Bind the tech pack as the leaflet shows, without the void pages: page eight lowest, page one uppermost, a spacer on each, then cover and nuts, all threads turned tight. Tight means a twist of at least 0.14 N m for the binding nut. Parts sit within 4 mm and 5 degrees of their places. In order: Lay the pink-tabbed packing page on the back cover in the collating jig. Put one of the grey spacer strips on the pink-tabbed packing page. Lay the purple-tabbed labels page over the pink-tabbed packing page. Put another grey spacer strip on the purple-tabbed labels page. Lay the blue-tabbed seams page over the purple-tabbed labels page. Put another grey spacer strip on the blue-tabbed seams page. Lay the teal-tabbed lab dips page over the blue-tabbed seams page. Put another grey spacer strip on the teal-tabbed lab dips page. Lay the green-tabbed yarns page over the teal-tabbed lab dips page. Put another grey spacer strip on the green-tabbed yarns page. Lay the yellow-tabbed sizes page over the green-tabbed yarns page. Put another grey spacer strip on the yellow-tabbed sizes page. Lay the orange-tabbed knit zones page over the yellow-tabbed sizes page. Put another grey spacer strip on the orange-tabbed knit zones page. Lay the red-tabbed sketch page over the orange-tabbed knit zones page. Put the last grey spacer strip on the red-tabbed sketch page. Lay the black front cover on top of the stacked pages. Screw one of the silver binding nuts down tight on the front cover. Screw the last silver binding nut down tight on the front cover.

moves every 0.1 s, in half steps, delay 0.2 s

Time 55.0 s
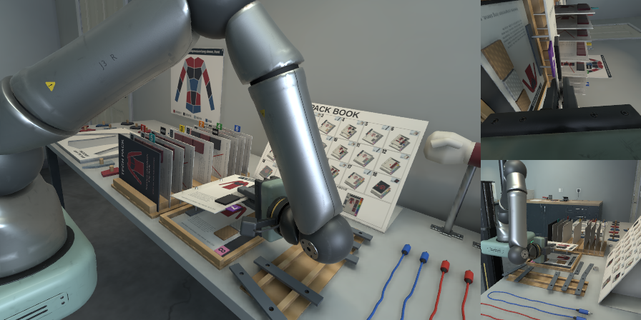C518 R509565382447516584489401511006e494478343

R497526503491500489500
R499526503491500489500
R498520501492500492500
R498512501494500496500
hold
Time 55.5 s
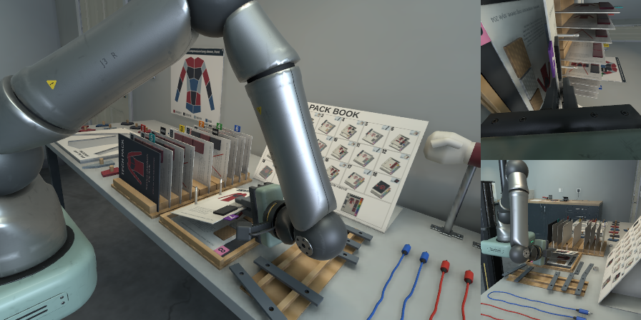C518 R509572382449528582479404519006e494478345

hold
R500500500
hold
R500502500500500500523
hold
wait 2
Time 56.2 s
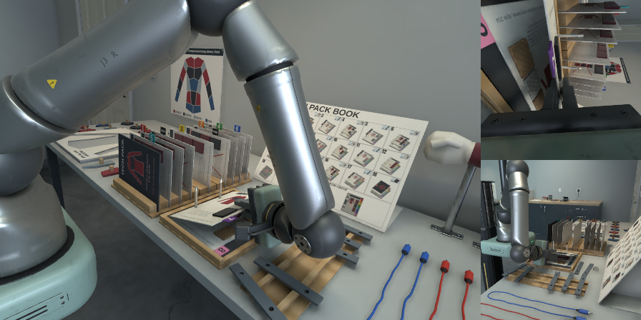C518 R509573382450530581478405521008e493478345

R500498500500500500522
hold
hold
hold
hold
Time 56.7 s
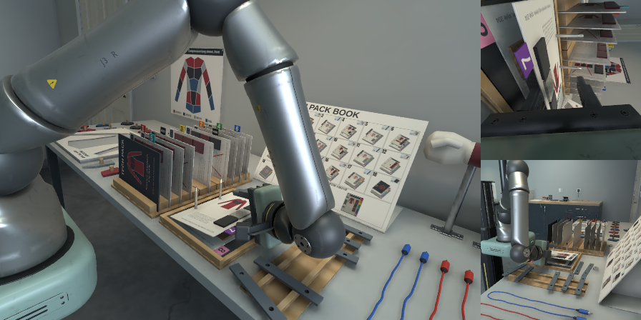C518 R509573382450530581478405521052e493477345

hold
R509500492
R521500482
R533502471
R541500463
R545490459
R544482460500502500494e507508486
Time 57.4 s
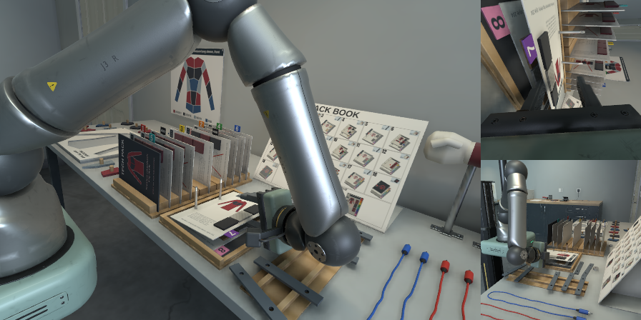C518 R514573378450530581478405521052e495479344

R537486460489510500500
R534492462477520503494
R529496461467530505500
R525502463459536505493
R519506463452540505500
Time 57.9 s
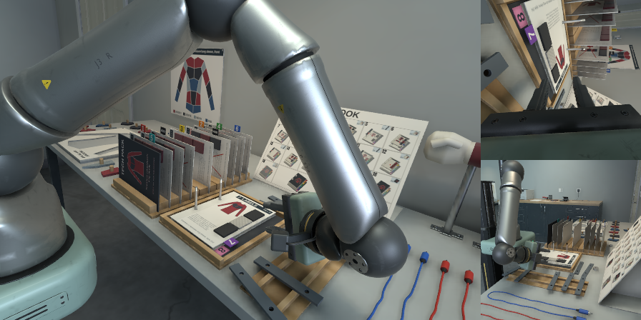C518 R525570366458539582482408534039e495479340

R516510461450544506500
R515512459449546507500
R512512458445546508500
R509514459444546507500
R504516459444546507500
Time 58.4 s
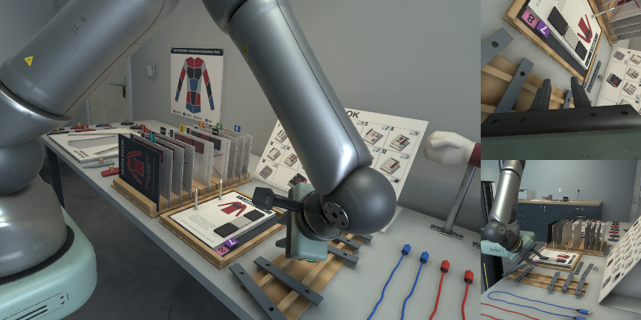C518 R530572355486572567511433574032e484467345

R502514460447546508500e456480560
R501514462449546507500
R500514465450542506500
R499512468455536506500
R498510475461530506500
